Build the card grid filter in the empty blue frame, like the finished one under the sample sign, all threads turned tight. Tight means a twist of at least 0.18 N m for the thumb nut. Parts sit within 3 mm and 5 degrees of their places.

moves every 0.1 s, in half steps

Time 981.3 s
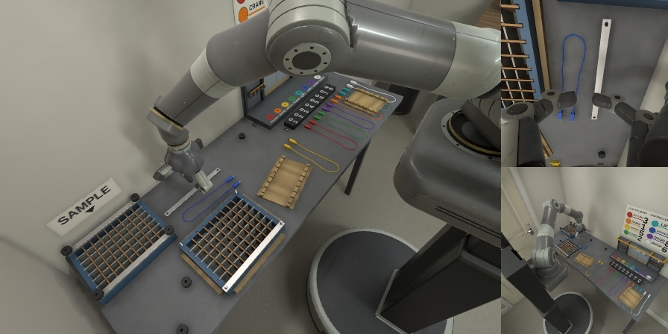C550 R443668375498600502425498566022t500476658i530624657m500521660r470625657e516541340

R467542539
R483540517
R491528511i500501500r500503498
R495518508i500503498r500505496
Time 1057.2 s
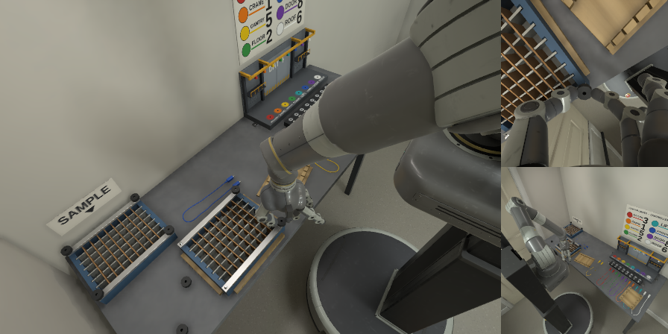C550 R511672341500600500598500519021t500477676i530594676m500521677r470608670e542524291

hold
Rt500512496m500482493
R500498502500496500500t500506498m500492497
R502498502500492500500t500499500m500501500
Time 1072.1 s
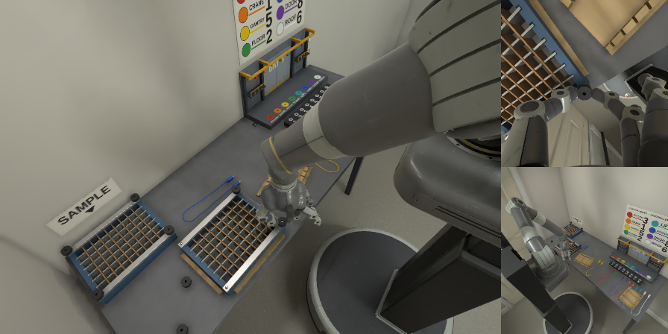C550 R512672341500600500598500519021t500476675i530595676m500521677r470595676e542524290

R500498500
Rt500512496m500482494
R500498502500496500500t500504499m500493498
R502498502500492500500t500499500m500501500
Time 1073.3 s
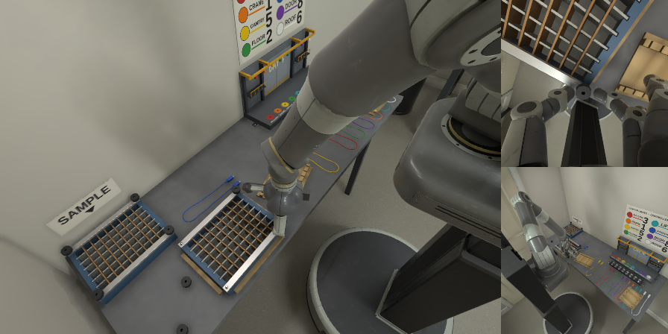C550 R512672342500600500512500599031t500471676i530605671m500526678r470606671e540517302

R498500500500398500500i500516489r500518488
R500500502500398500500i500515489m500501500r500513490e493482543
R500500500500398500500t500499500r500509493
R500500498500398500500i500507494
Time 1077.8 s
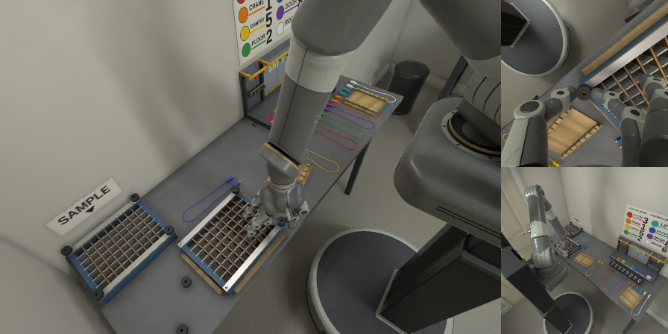C550 R511672341500600500400500499021t500476675i530595676m500521677r470603673e536509326

R502500502500602500500
R502500502500602500500e506512449
R502498502500602500500
R502500502500600500500
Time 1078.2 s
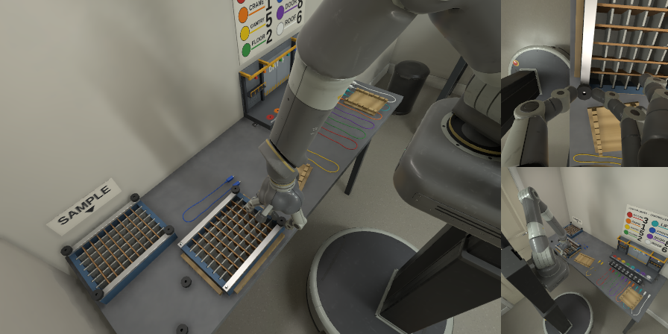C550 R511672341500600499430500572021t500476675i530595676m500521677r470603673e538512315

R502500502500600500500e508518447
R504498502502602500500
R504498500502602500500
R504500500500600500500
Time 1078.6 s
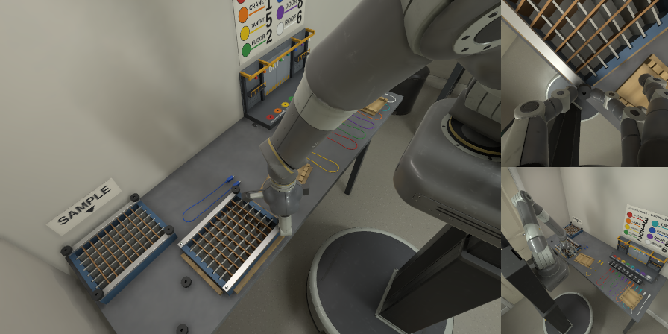C550 R511672341500600500503500600021t500476676i530595676m500521677r470603673e539516303

R502500502500566500500
R500500502500524500500
hold
hold
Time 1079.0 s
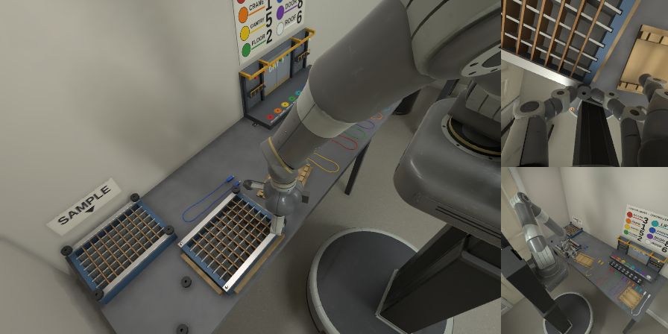C550 R511672342500600499533501595020t500476676i530595676m500520677r470603673e540518301

hold
R502500500500542500500
R502500500500586500500t500519492i500500501m500473488e509522461
R500500498500598500500t500520492m500472487
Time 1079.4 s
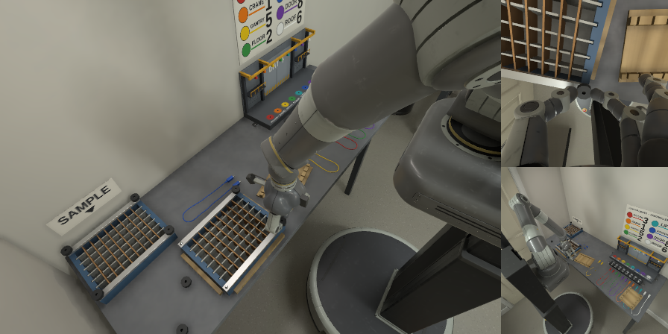C550 R512672342500600499561501579020t500477675i530595676m500520677r470603673e541520297

R500500498500598500500t500521492i500499501m500471487
R500502500500598500500t500520492
R500504498500592500500t500517494m500474489e507528465
R500506498500558498500t500513496i500502499m500480492
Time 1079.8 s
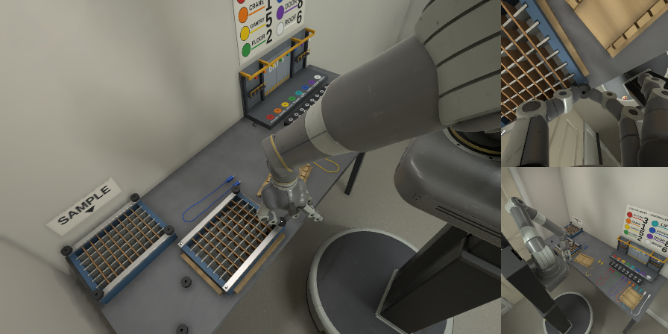C550 R512671342499600500598501517006t500485673i530595677m500513675r470603673e543524290

Rt500507498i500504498m500486495r500507496
Rm500485494
R498510498500500500500t500508497m500484493
Rt500507497i500499500m500485494r500501499
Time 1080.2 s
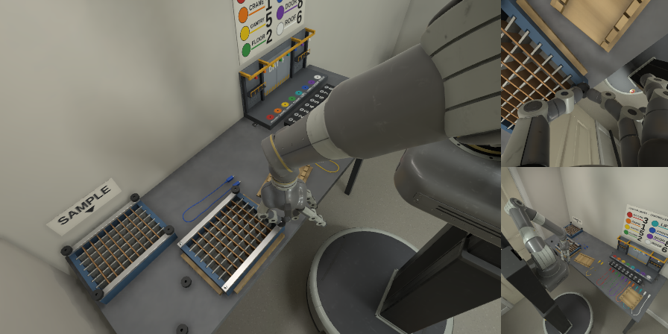C550 R512671341500600500600500509006t500485673i530598675m500514675r470609669e544525288

Rt500506498m500486495
Rt500501499i500506497m500493497r500503498
Rt500492502i500517490m500505501r500511492
Rt500486503i500522487m500514503r500511492
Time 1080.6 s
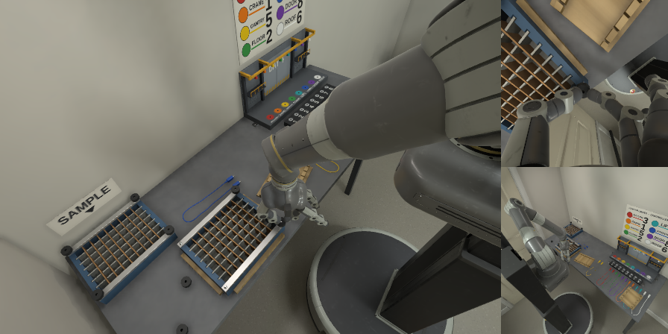C550 R512671341500600500600500509007t500484672i530607670m500515674r470615665e544525288

R498510498t500484504i500519487m500516504r500508494
Rt500481504i500513490m500515503r500506495
Rt500479505m500505501r500505495
Rt500478505i500505496r500504496
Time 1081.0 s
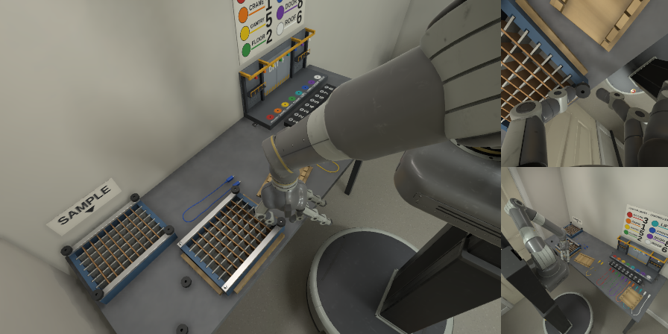C550 R512672341499600500600501509037t500469676i530623658m500530678r470622660e544525288

R498506500t500487503i500502498m500499500r500503497
R500488500t500501500m500499500
R500474498500496500500t500506499
R487464487500484500500t500507499i500503497r500505496
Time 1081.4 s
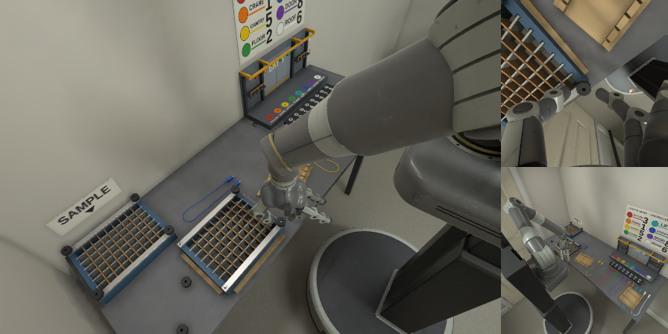C550 R511668341500600500599500512040t500466676i530622659m500529678r470622660e545523288

R474462474500470500500
R452474452500444498500r500503497
R433492433502422498500r500500499
R422500426502414500500
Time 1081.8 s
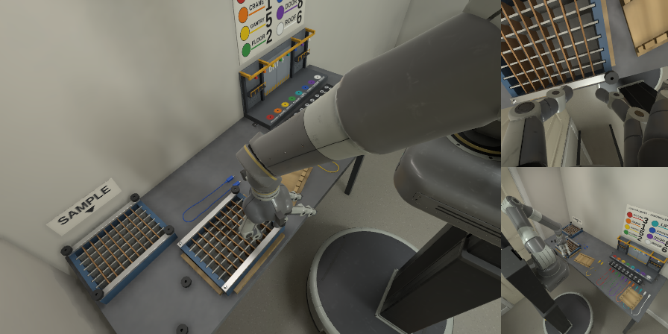C550 R499664329501600501582499557037t500468676i530622659m500529678r470624657e548520288

R422500424500412500500
R424500426500412500500r500501500e492516495
R426500427500414500500
R426500425500414500500
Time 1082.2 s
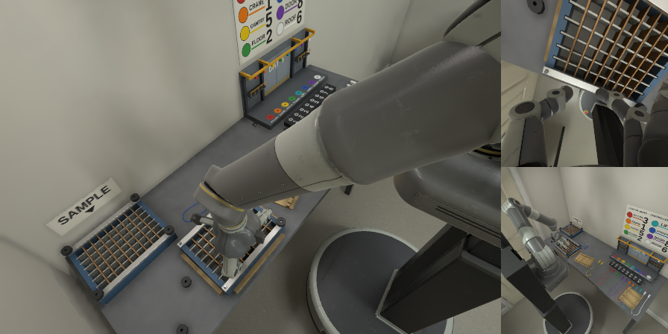C550 R482664312501600502527498596037t500469676i530622659m500529678r470626656e546523287

R424500426500414502500
R424500426500414502500
R424500426500414500500
R424500426500414502500
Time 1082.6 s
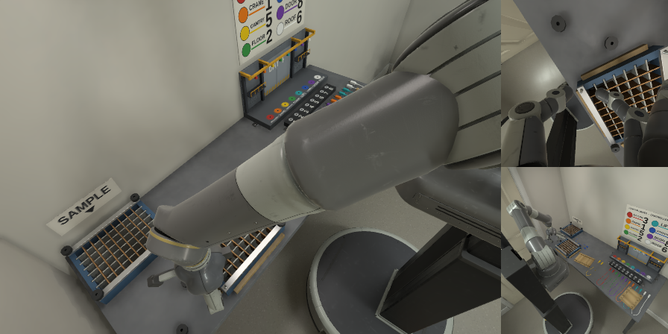C550 R464664295500600503460497592037t500469676i530622659m500529678r470625657e540529288

R426500427500414502500
R426500427500414502500e467548511
R428504429498418502500e465556511
R444524444498434502500
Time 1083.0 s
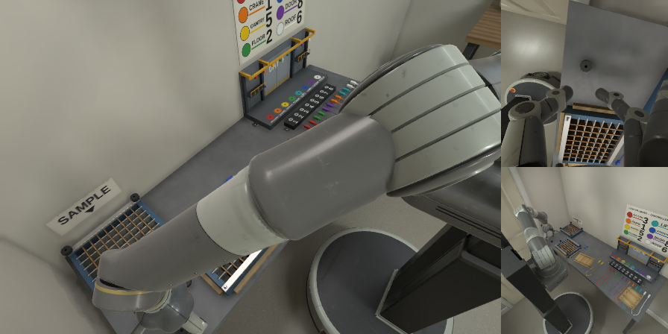C550 R448665279497600502413497549037t500469676i530622659m500529678r470625657e533540291

R461540463498456502500
R481540481498478502500
R496528496
R502516500
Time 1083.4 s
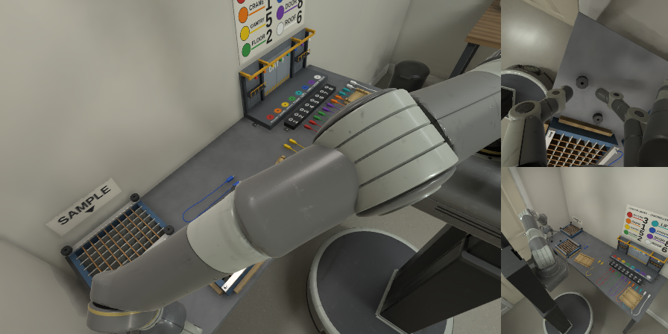C550 R445672275497600502406496535037t500469676i530622659m500529678r470625657e529550292

hold
hold
hold
R502510502500502500500
R504524502500504498500
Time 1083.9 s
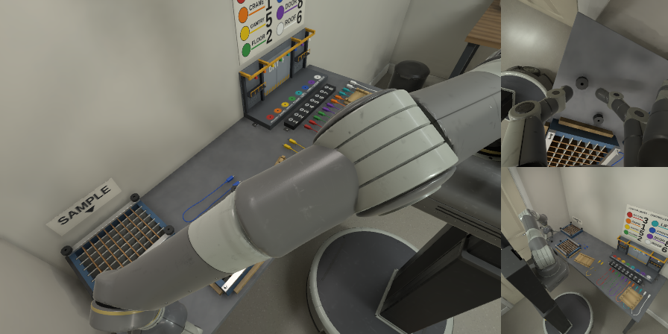C550 R445673275496600501407496536037t500469676i530622659m500529678r470625657e529551292

R504538500500506498500
R504542500
R502532502
R500518502
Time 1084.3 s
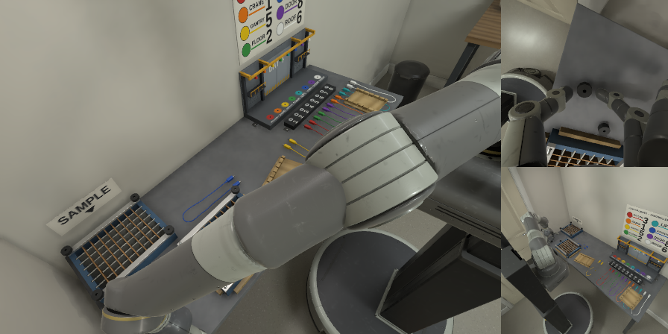C550 R445682275498600502408497538037t500469676i530622659m500529678r470625657e527557292

R500508500
hold
hold
hold
Rt500506500i500502498m500495500
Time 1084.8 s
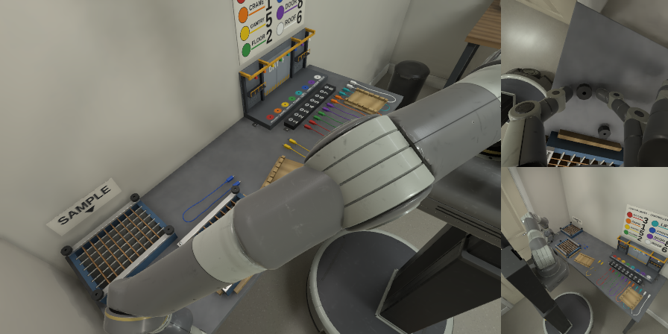C550 R445683275497600501408497538037t500469676i530622659m500529678r470625657e527558292

hold
Rm500495500
Rt500506500m500495500
Rt500503499m500495499r500499501
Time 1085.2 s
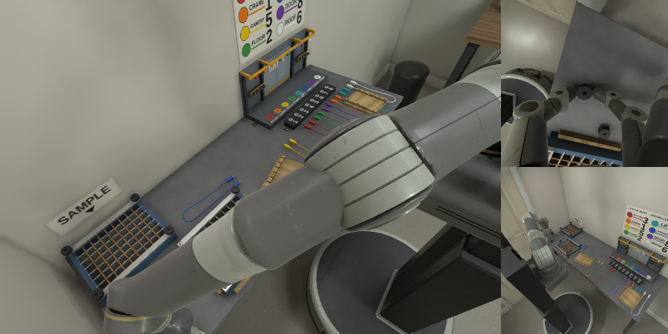C550 R445683275497600501408497538025t500475676i530621660m500523679r470625657e527558292

Rt500507497i500499500m500489496r500496503
Rt500511496i500496503m500483493r500492506
Ri500493506m500483493r500492506
R500494502t500511496i500494504m500483494r500492506
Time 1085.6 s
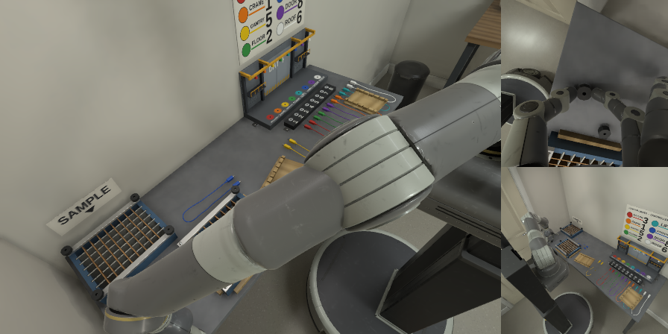C550 R445683275497600501408497538022t500476675i530614666m500521677r470617663e527558292

R500486502i500496503r500492506
R500474500i500496503r500492505
R500460500i500494504r500492505
R500458500i500497502r500492505
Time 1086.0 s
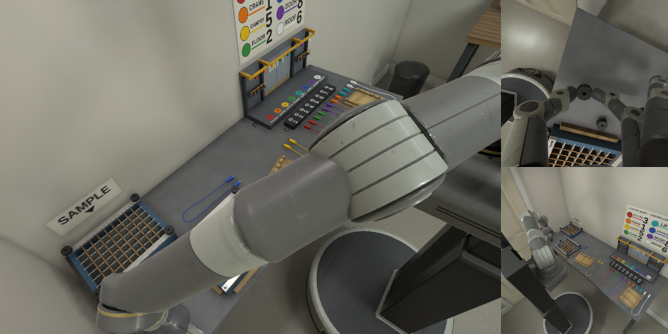C550 R445676275497600501408497538022t500476675i530608671m500522677r470607669e528553292

R502466500r500492505
R500480500i500499500r500492505
R500492500r500492504
Ri500498501
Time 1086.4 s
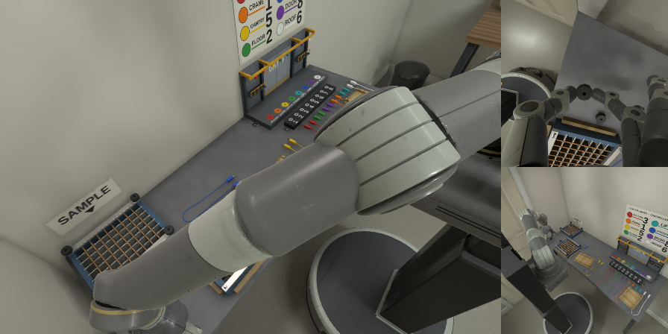C550 R445672275497600501408497538022t500476675i530606671m500522677r470598675e529550292

Ri500495503
Ri500494503r500498501
R500492500
R500482500
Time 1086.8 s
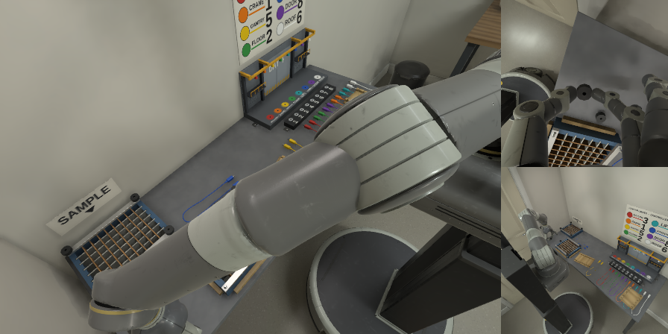C550 R445671275497600501408497538022t500476675i530600674m500522677r470595676e529550292

R504470504500488500500i500497501r500499500
R511462511500466500500
R517466517500442500500i500496501
R526480522500420500500
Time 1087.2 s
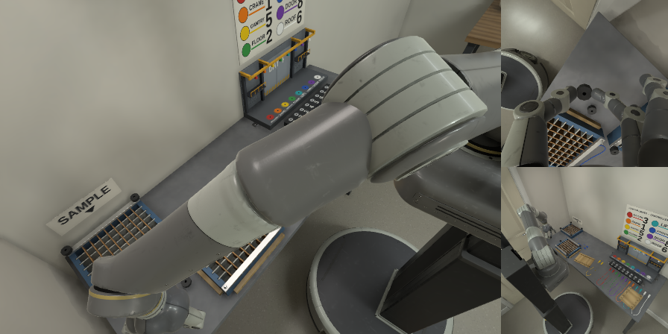C550 R448664278496600500400496505022t500476675i530596676m500522677r470594676e530541295

R530494524500408498500
R530498524500406498500e495464539
R528500524500408498500
R530500524500408498500
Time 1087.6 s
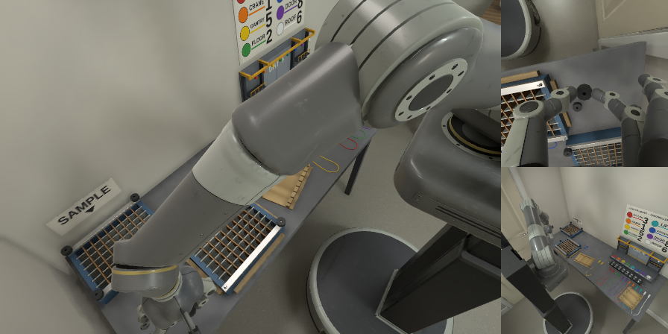C550 R455664283498600498423497437022t500476675i530595676m500522677r470594676e529532304

R530500524500406498500
R528498524500406500500
R528500524500408500500
R528498524502408498500
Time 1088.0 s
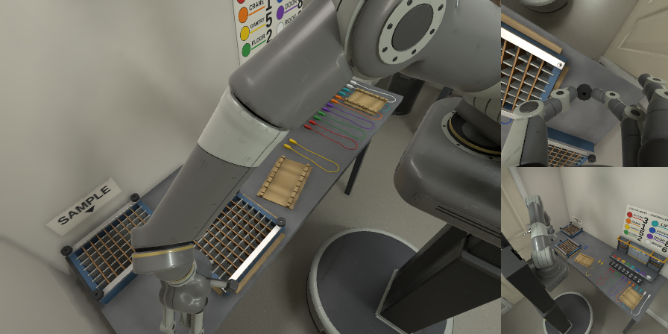C550 R461664288500600497486497401022t500476675i530595676m500522677r470594676e527526315

R530500524502408498500
R528500522500408500500e499486538
R528500524500408500500e499488536
R530500524502406498500e497490538
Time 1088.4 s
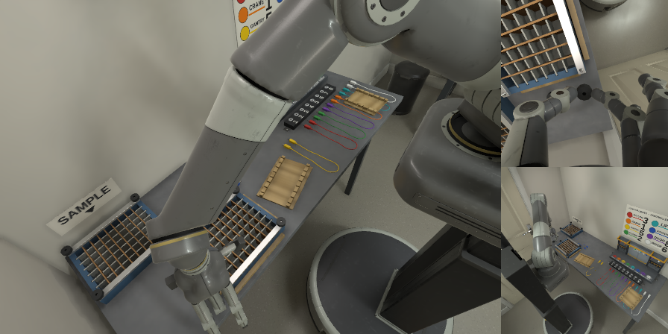C550 R468664294502600498556498417022t500476675i530595676m500522677r470594676e527523324

R526500522500412498500e497490536
R524504520500422500500e498494532
R517512515500444500500
R508520505
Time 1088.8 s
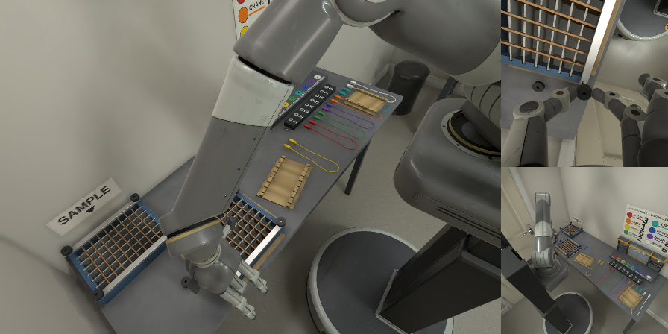C550 R472666297502600500589498455022t500476675i530595676m500522677r470594676e526522332

R502520500
R500510500500500500500
hold
R502498502
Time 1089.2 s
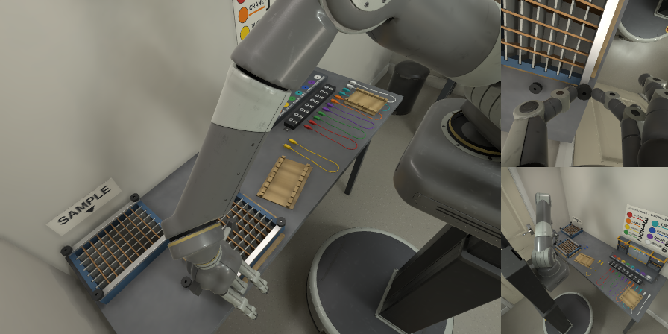C550 R472668297502600500589498455022t500476675i530595676m500522677r470594676e525523332

hold
R500502500
R500508504498500500500
R500510504
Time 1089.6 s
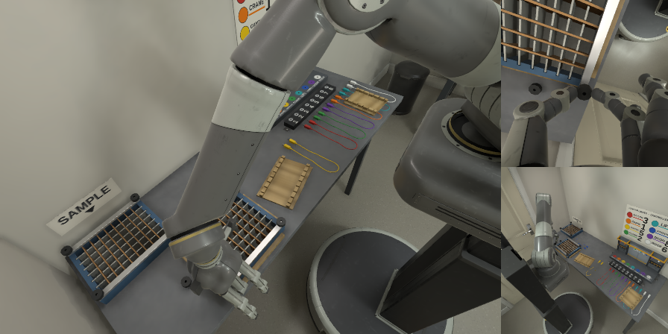C550 R472669298502600499589497455022t500476675i530595676m500522677r470594676e525524332

R500512502
R500512500
R502510500
R500506500
